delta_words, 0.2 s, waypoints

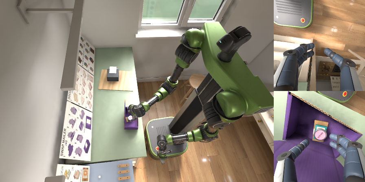R 30 1308 546, -10 99 -4, 53 2 -85, 54, tips 0 -36 145, 12 35 147, -12 35 146. L 292 1416 216, 6 100 -8, 20 -9 -98, 26, tips 0 22 145, 12 -21 147, -12 -21 146. Base. Camera 1387, 5 85 52, 100 -6 0

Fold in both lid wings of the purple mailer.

R up 42 ccw 1 open 1t500500500i500500500m500501500 L right 0 tipaway 0i500500500m500500500 B500500500
